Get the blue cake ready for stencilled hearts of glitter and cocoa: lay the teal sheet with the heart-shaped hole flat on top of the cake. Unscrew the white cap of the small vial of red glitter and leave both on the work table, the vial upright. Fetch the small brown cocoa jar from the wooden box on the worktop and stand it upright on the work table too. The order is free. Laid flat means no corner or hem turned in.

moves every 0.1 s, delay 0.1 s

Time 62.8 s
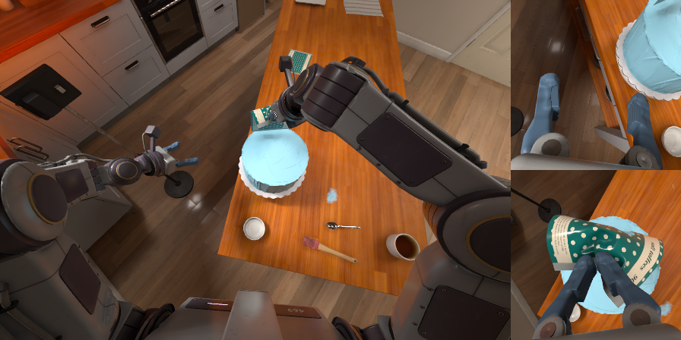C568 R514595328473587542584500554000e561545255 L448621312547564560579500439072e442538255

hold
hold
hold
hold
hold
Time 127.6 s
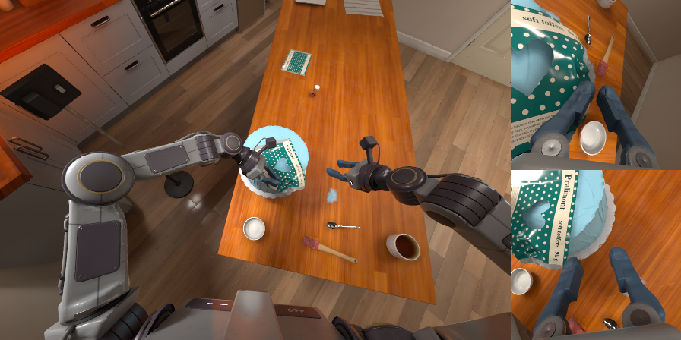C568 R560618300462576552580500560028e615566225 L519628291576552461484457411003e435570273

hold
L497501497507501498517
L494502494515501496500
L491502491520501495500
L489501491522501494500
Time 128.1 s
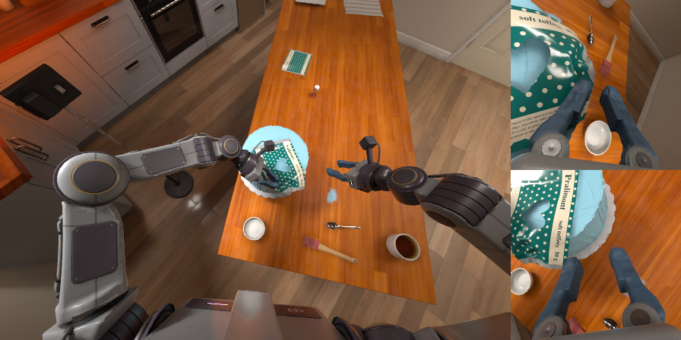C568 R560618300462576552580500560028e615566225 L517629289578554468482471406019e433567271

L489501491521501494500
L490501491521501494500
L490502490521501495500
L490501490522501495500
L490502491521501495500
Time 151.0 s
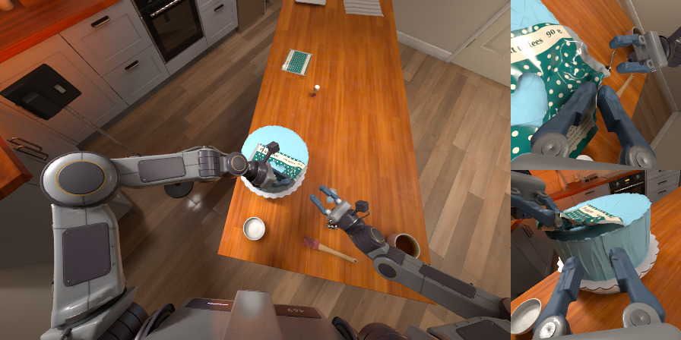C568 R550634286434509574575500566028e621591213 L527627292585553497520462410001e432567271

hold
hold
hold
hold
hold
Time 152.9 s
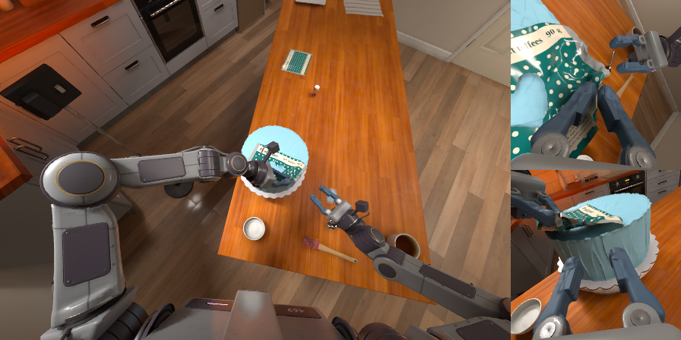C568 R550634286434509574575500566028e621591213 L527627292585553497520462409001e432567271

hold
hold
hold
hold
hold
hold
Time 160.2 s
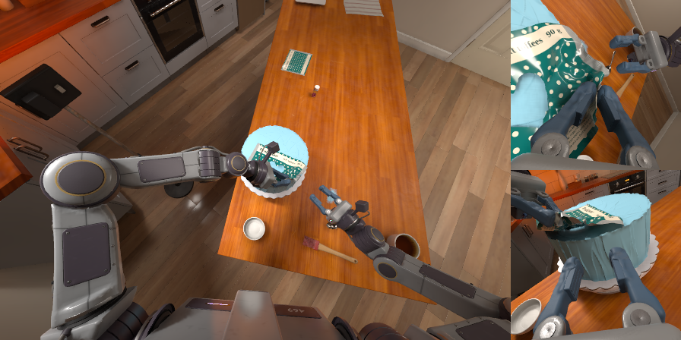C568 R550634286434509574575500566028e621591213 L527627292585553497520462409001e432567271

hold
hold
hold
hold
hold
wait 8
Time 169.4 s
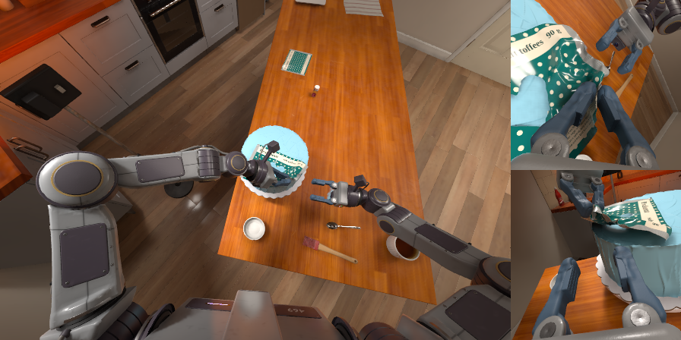C568 R546632287401505513513501599036e615589233 L527626292585553497520463409001e432567271

R493499502501482501500
R488499503500486501500
R484500504500490501500
R481500505500492500500
R481500504500494500500
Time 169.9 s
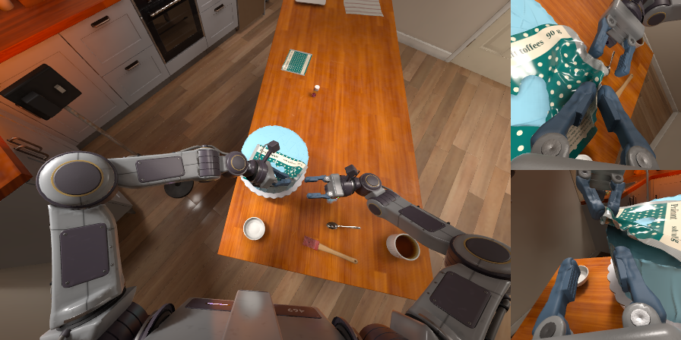C568 R541632288400504492492500600036e609593242 L527626292585553497520462409001e432567271

R487500503500496500500
R493500501
hold
hold
hold
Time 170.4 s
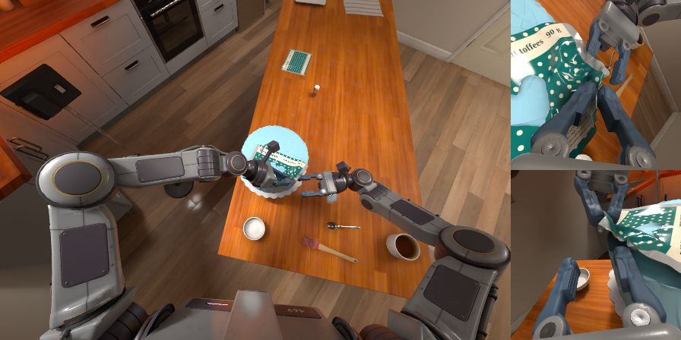C568 R537632289401503489489500599036e607593244 L527626292585553497520462409001e432567271

hold
hold
hold
hold
hold
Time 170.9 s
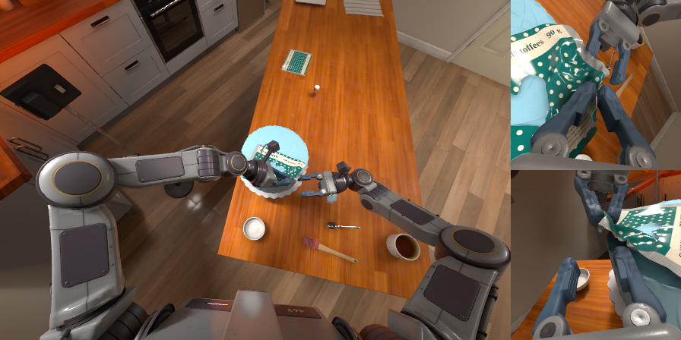C568 R537632289401504489489500599036e607593244 L527626292585553497520462409001e432567271

hold
hold
hold
hold
hold
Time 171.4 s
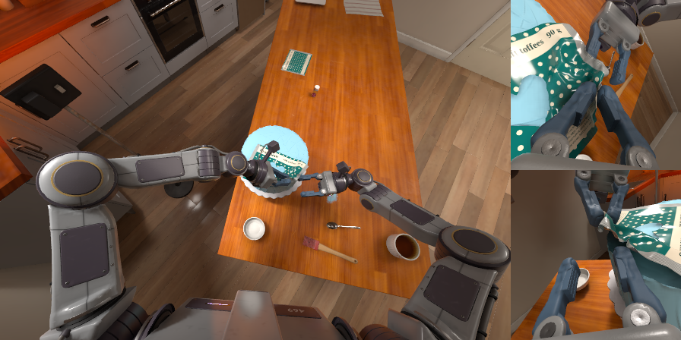C568 R537632289401504489489500599036e608593244 L527626292585553497520462409001e432567271

hold
hold
hold
hold
hold
hold
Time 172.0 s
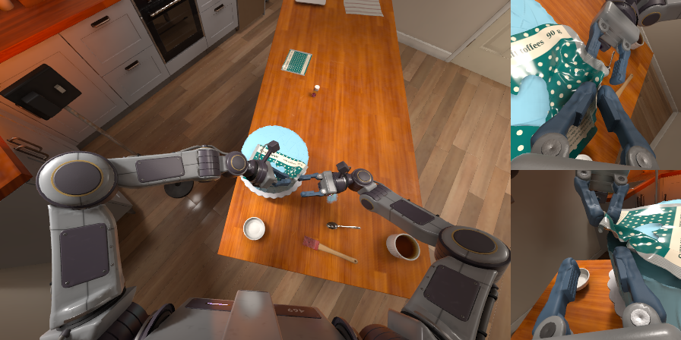C568 R537632289401504489489500599036e608593244 L527626292585553497520462409001e432567271

hold
hold
hold
hold
hold
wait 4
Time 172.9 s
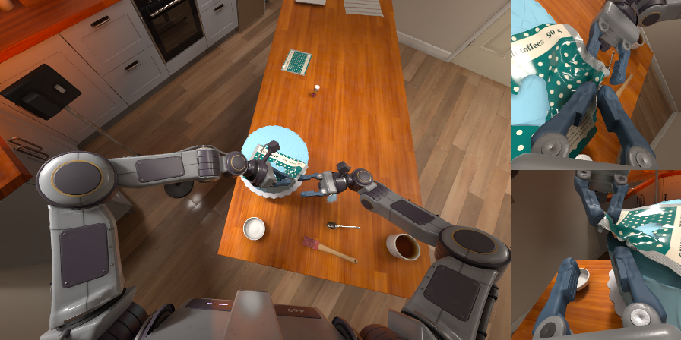C568 R537632289401504489489500599036e608593244 L527626292585553497520462409001e432567271

hold
hold
hold
hold
hold
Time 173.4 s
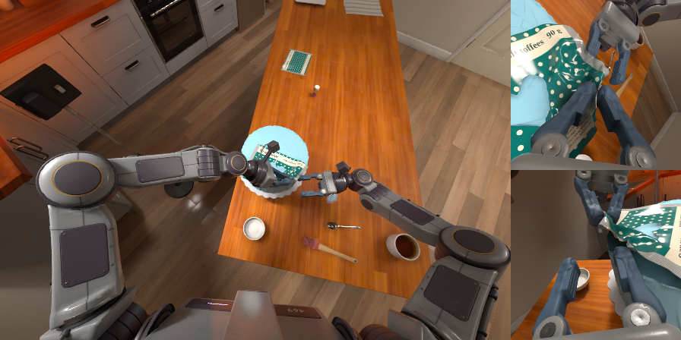C568 R537632289401504489489500599036e608593244 L527626292585553497520462409001e432567271

hold
hold
hold
hold
hold
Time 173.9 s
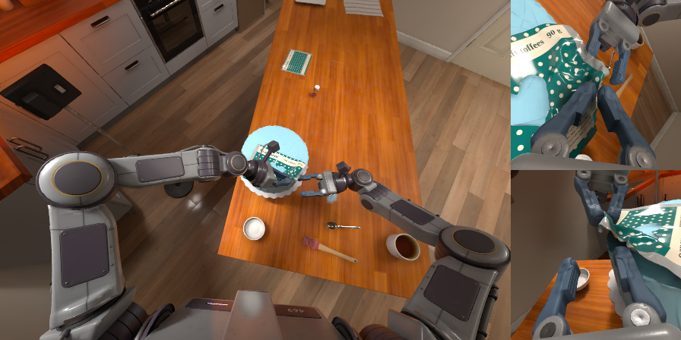C568 R537632289401504489489500599036e608593244 L527626292585553497520462409001e432567271

hold
hold
hold
hold
hold
hold
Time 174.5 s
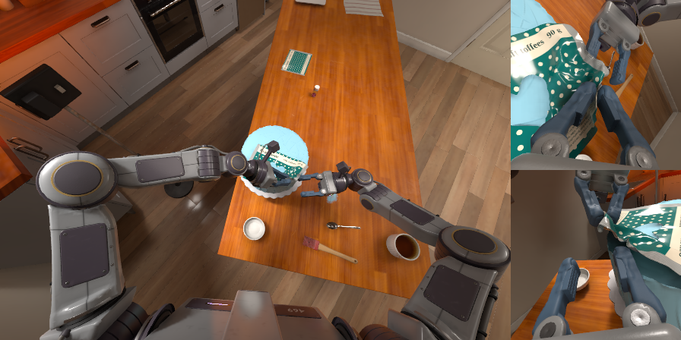C568 R537632289401504489489500599036e608593244 L527626292585553497520462409001e432567271

hold
hold
hold
hold
hold
hold
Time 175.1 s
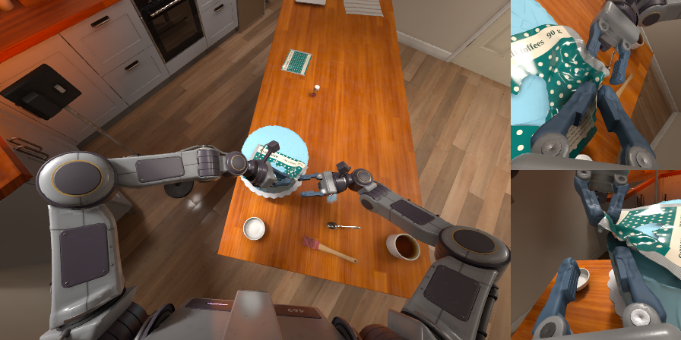C568 R537632289401504489489500599036e608593244 L527626292585553497520462409001e432567271

hold
hold
hold
hold
hold
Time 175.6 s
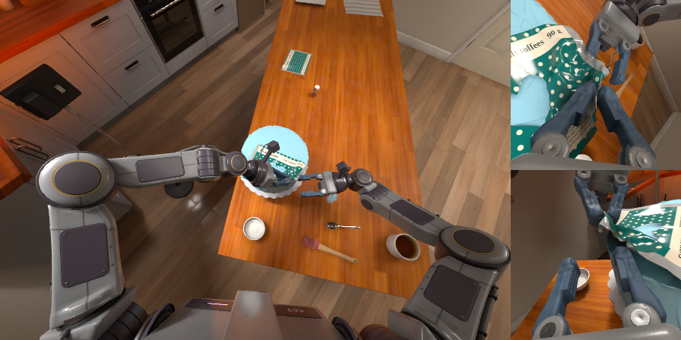C568 R537632289401504489489500599036e608593244 L527626292585553497520462409001e432567271

hold
hold
hold
R496500499
R492500499
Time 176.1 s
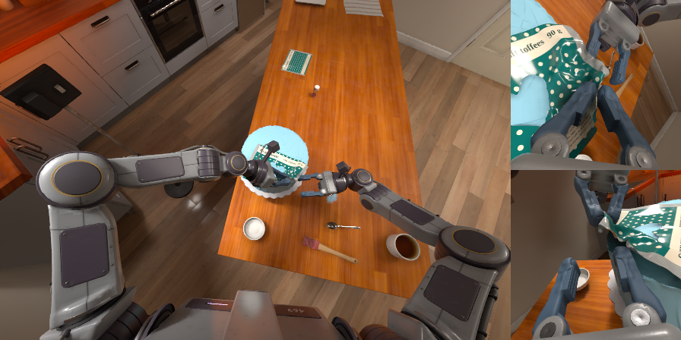C568 R537632289401504489489500599036e607593244 L527626292585553497520462409001e432567271

R489500498
R489500498
R489499497
R489498498
R491496499
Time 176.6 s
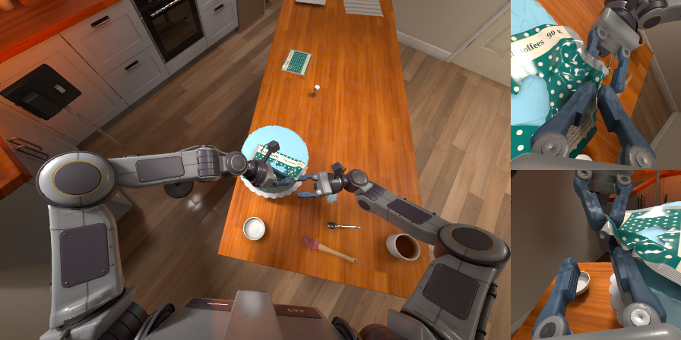C568 R533632288401503489489500599036e606592246 L527626292585553497520462409001e432567271

R494495499
R497494500
R498494500
R499495500
hold
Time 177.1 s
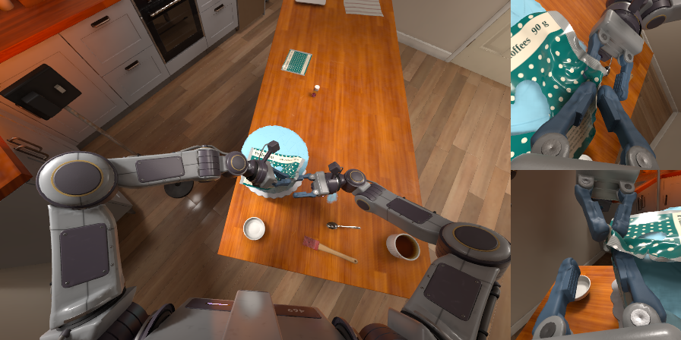C568 R530629288401504489489500599036e607591246 L527626292585553497520462409001e432567271

hold
hold
hold
hold
hold
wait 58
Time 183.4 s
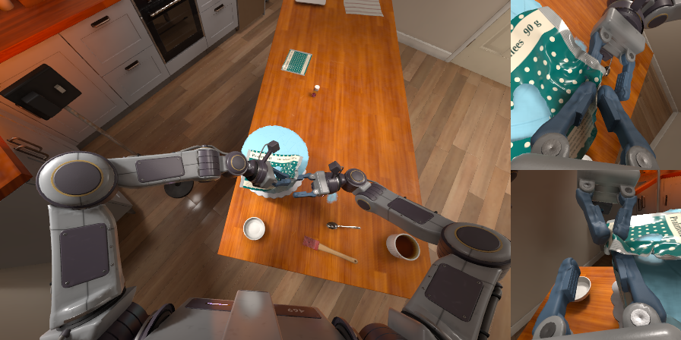C568 R530629288401504489489500599036e607591246 L527626292585553497520462409001e432567271

hold
hold
hold
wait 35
L500500500500500500513
hold
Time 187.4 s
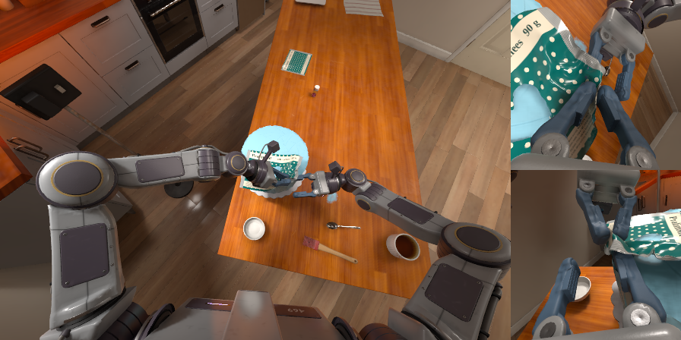C568 R530629288401504489489500599036e607591246 L527626292585553497520462409001e432567271

hold
hold
hold
hold
L500499500
L500494498
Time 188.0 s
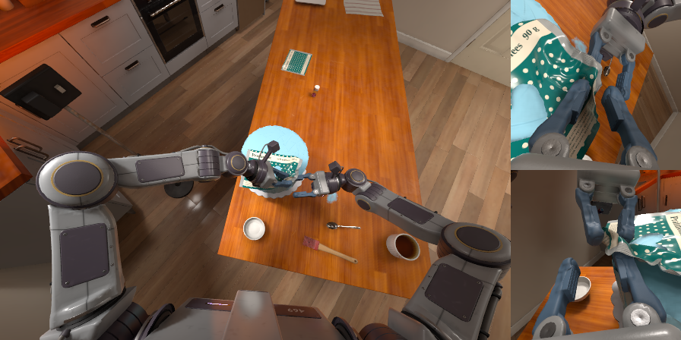C568 R530629288401504489489500599036e607591246 L527626292585553497520462409014e432567271

L501489497501500500500
L500486498503502501500
L499487500507504501500
L498489503511506502500
L497492505514508503500
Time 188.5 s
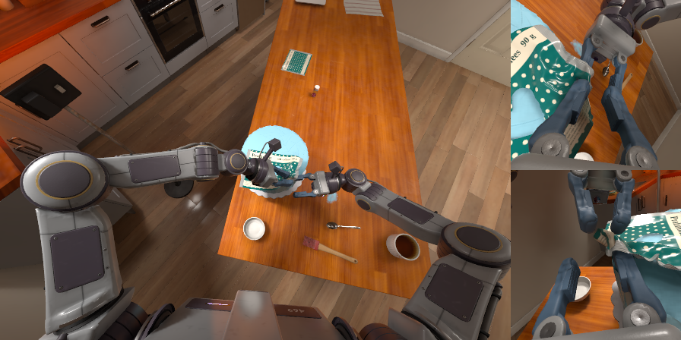C568 R530629288401504489489500599036e607591246 L527621292584555497517469406014e431562270

L497493506516509504500
L497494506517509505500
L497494506518509505500
L497494506517508504500
L497495504512506503500
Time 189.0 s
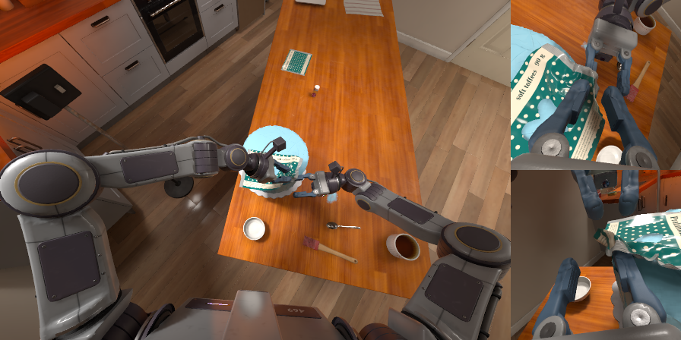C568 R530629288401504489489500599036e607591246 L525618294580560501505495400014e433556267

L498498502
hold
hold
hold
L503505512499495503503
L505511524499491506500
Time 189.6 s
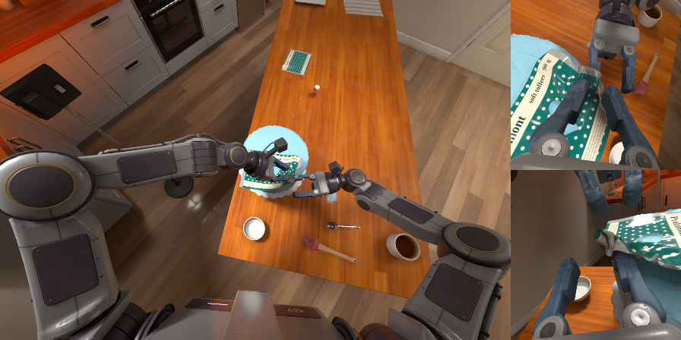C568 R530629288401503489489500599036e607591246 L525618296578562503504500400014e434555267

L507515533499488508500
L506516534500487508500
L504517528500489506500
L503519520500492505500
L502520511500495503500
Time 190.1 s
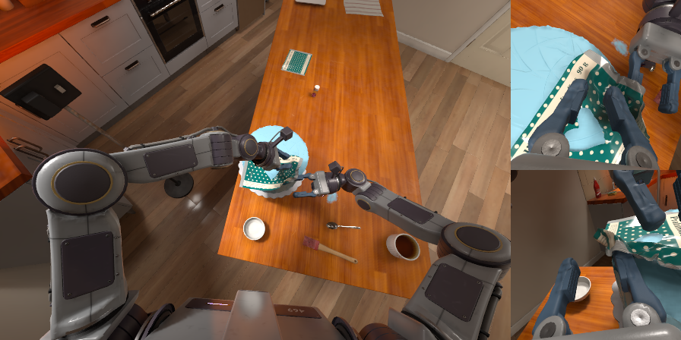C568 R530629288401504489489500599036e607591246 L527625308570570514519500402017e443558269

L501521505
L500518502
L499516500
L500512500
L500509500
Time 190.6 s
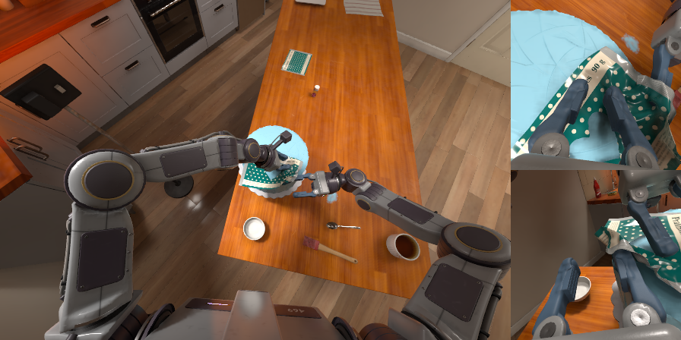C568 R530629288401504489489500599036e607591246 L527633309569571515522500402017e446563271

L500505500
hold
hold
hold
R499500500 L500500502
R498499499 L500500505
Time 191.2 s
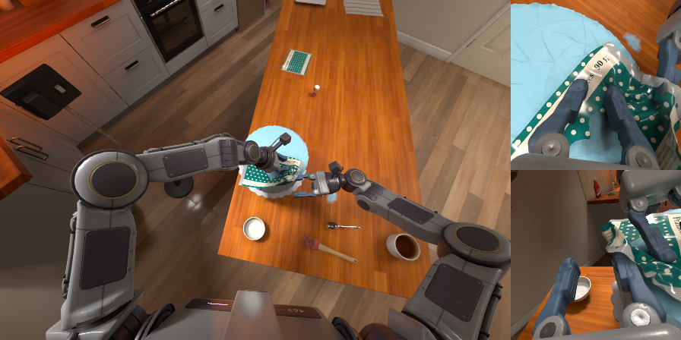C568 R530629288401504489489500599036e607591246 L527634310569571515522500402017e446563271

R497498499 L500500506
R497498499 L500500506
R498499498 L501500506
R498499498 L501500507
L501500507
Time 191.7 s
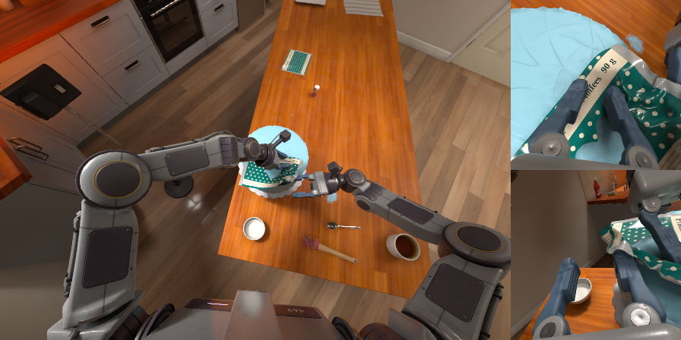C568 R529628287401503489489500599036e607590246 L528634312569571515522500402017e447565272

L500500507
L500500506
L500500506
hold
hold
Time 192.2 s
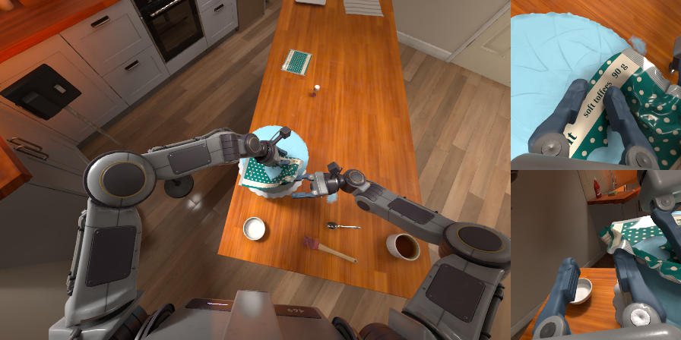C568 R529628287401504489489500599036e607590246 L528634315569571515522500402017e448566272

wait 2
L500501500
L500502500
R500499498
R500499496
R500499494
R500499493
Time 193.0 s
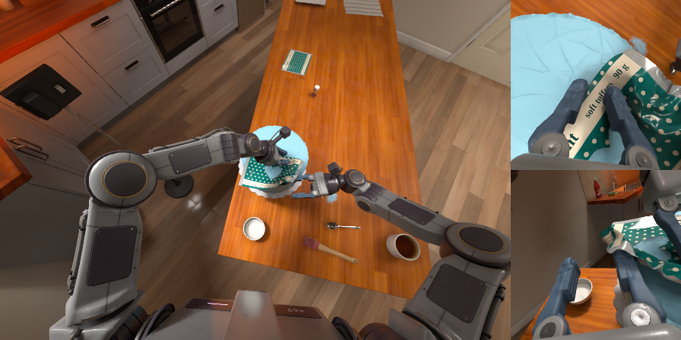C568 R529628286401504489489500599036e607589245 L528634315569571515522500402017e447566272

R501499493
R501499493
R501499494
R500499494
R500499496
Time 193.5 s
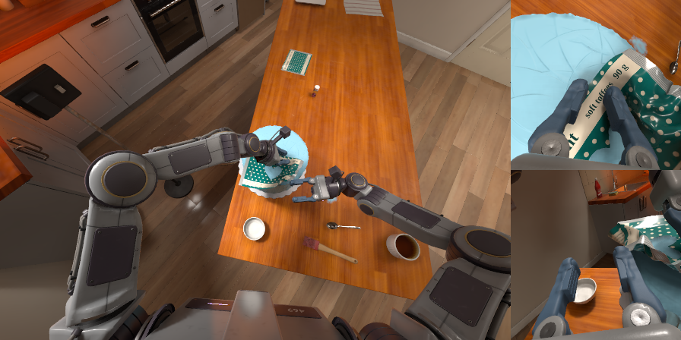C568 R529628283401504489489500599036e608588244 L528634315569571515522500402017e447566272

hold
hold
hold
hold
R509499499
R517497499501500500497
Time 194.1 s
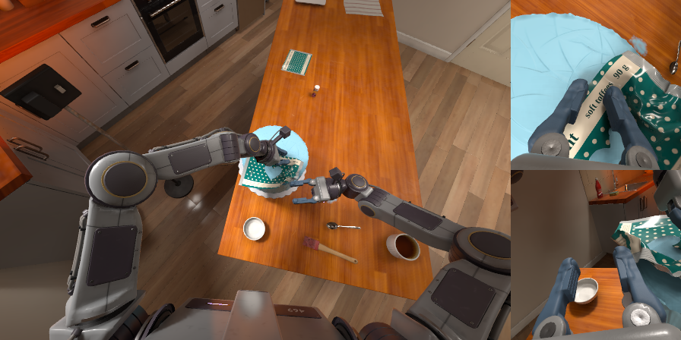C568 R530627282401503489489500599036e609588243 L528634315569571515522500402017e447566272

R518497499507500500500
R512497500514499500500
R507499502519499500500
R506499503521499500500
R505499503521499500500
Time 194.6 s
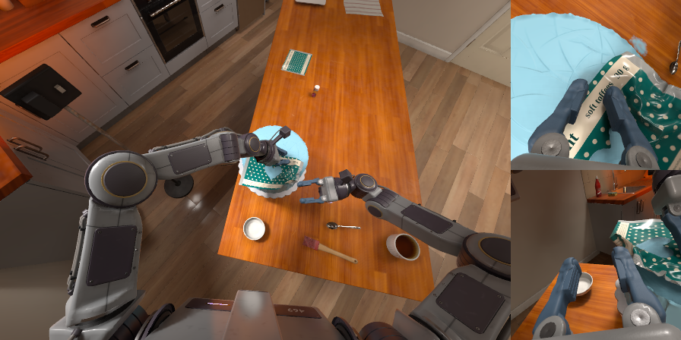C568 R536626283401505489488483598033e610586241 L528634315569571515522500402017e447566272

R505499502521499501500
R505499503521499501500
R505499503522499500500
R505499503522499500500
R504499503521499500500
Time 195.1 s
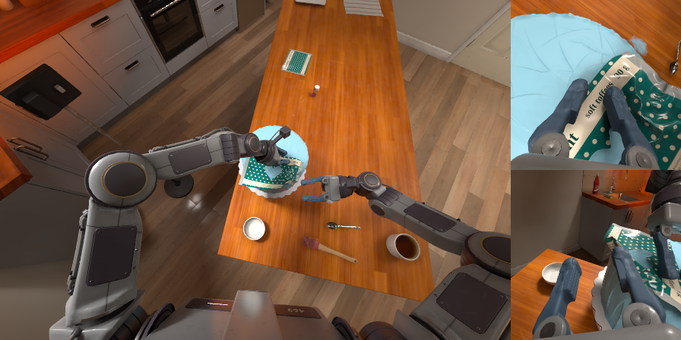C568 R538626284401508490487453587033e610584242 L528634315569571515522500402017e447566272

R504500504521499500500
R503499504521499500500
R503499505521499500500
R502500505521500501500
R501500507522500501500
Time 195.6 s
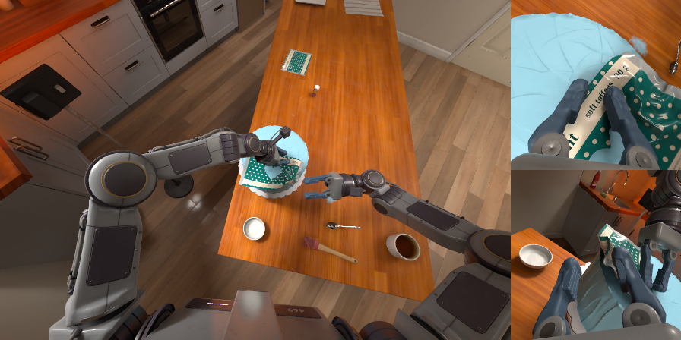C568 R539625286401510491486427567033e609582243 L528634315569571515522500402017e447566272

R500500507521499500500
R499500509521499500500
R498500509521499500500
R497500510521499500500
R496500510521500500500
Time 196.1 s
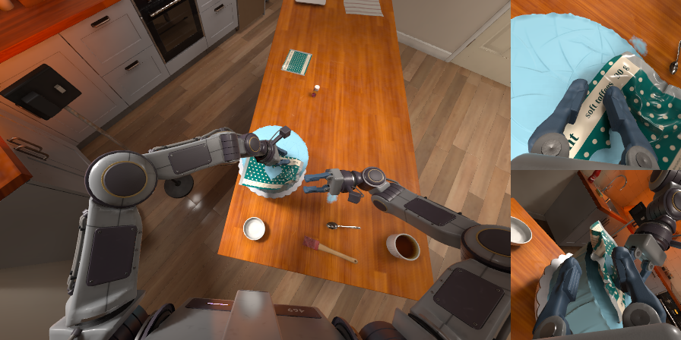C568 R539625290401512494487409540033e607582245 L528634315569571515522500402017e447566272

R496500510522500500500
R496500510521500501500
R496500510521499501500
R496501509520499500500
R497500506514499500500
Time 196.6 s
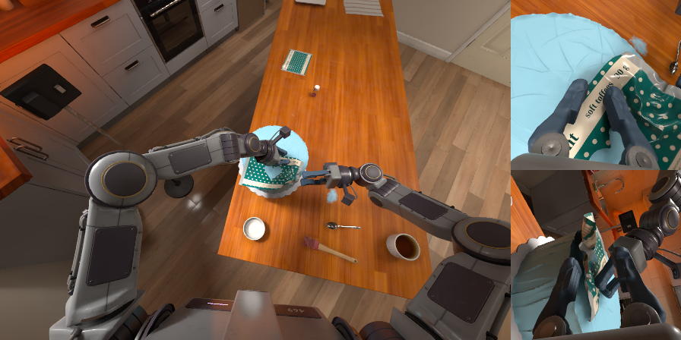C568 R537625294401512496488401509033e604582249 L528634315569571515522500402017e447566272

R499500503507500500500
R500500501
hold
hold
hold
R498503496
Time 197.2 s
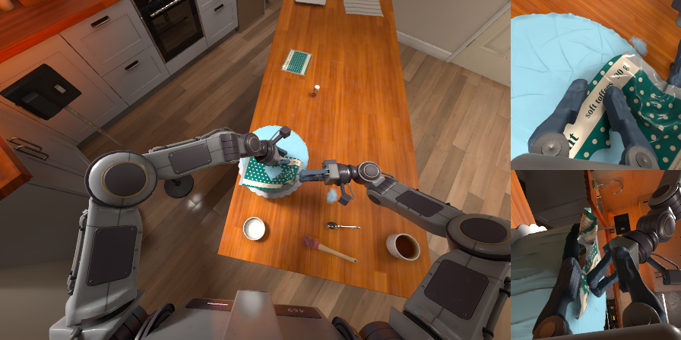C568 R537625295401512497488401500033e604582249 L528634315569571515522500402017e447566272

R496506492
R493507490
R490506491
R488504494
R486502497
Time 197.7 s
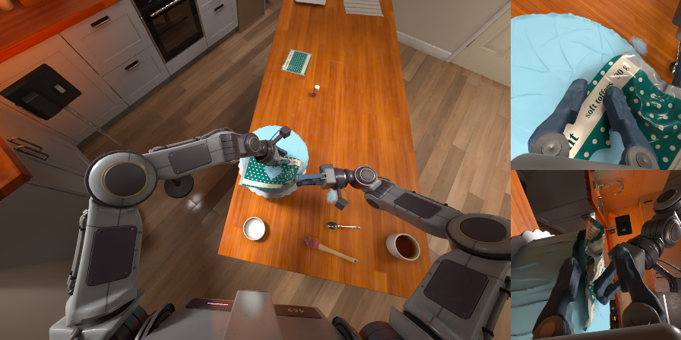C568 R534628292401512497488401500033e603582250 L528634315569571515522500402017e447566272

R485500499
R484500500
R485500502
R487500503
R490500506
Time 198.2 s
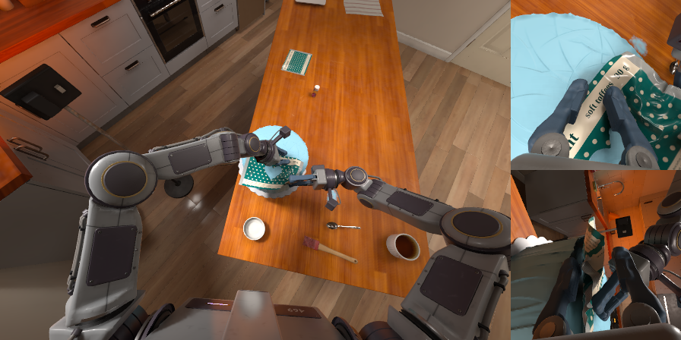C568 R527628292401512497488401500033e601581252 L528634315569571515522500402017e447566272

R493500507500500500479
hold
R498501503
hold
R500502500
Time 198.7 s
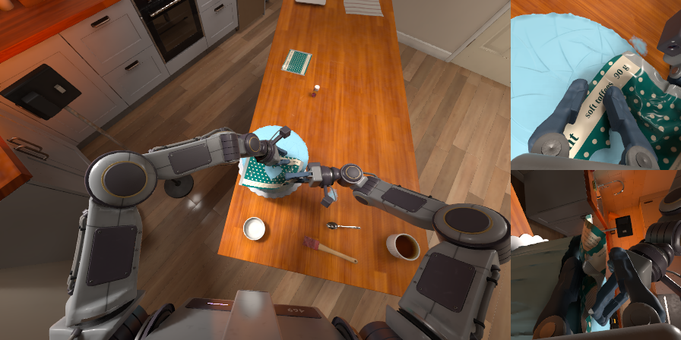C568 R525628294401512497488401500021e599582254 L528634315569571515522500402017e447566272

hold
R500502500500500500497
R500501500500500500494
R500501500500500500505
R500501500500500500507
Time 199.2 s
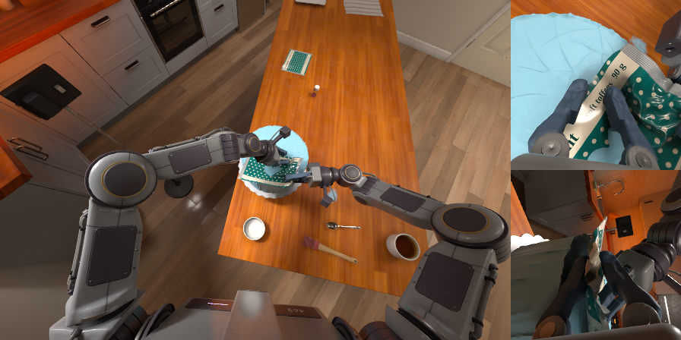C568 R525629294401512497488401500003e599582254 L528634315569571515522500402017e447566272

hold
hold
hold
hold
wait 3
R503499500500495500500
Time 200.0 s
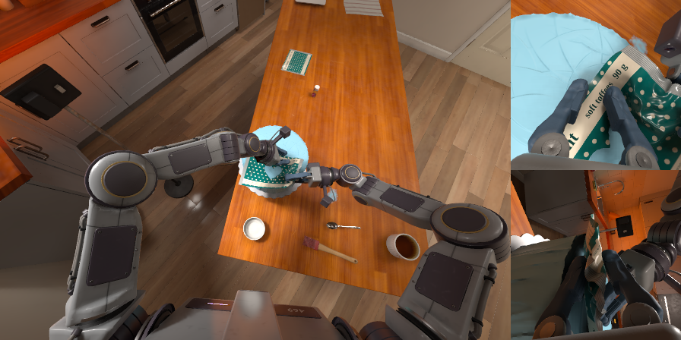C568 R525629294401512497488401500012e599583254 L528634315569571515522500402017e447566272

R506499500500491501500
R508499500500487501500
R508499500500487502494
R506500500499490501500
R504501499497495500500
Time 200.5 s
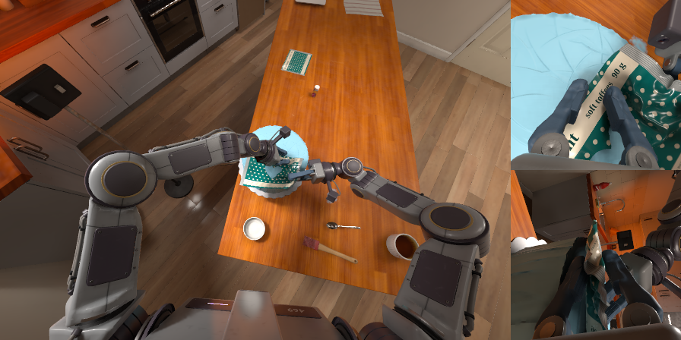C568 R528628294402511482490401498010e597589255 L528634315569571515522500402017e447566272

R501501498496499499500
R500500498496500499500
R500500499
R500500499498500500500
R501500498498501500500
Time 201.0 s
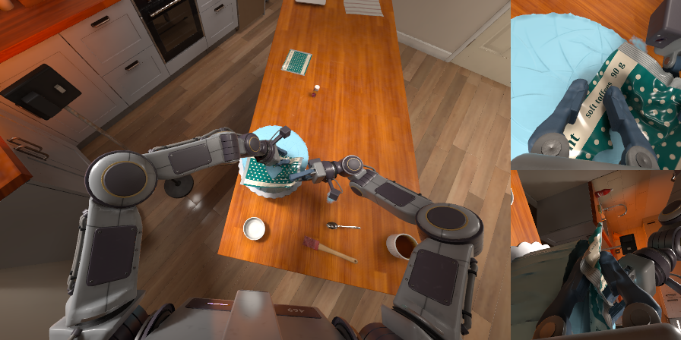C568 R529629294403511480488401503002e597589255 L528634315569571515522500402017e447566272

R501500497497501500500
R502500496496501499500
R502500496495500499500
R502500495495500499500
R502500496496500499500
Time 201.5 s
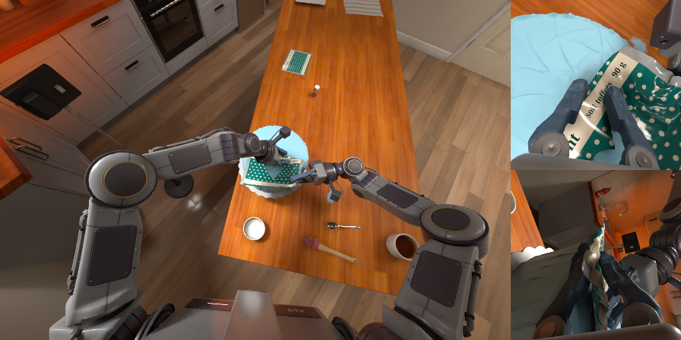C568 R529629292403511480487401509002e599588254 L528634315569571515522500402017e447566272

R501500496497500500500
R501500498
hold
hold
hold
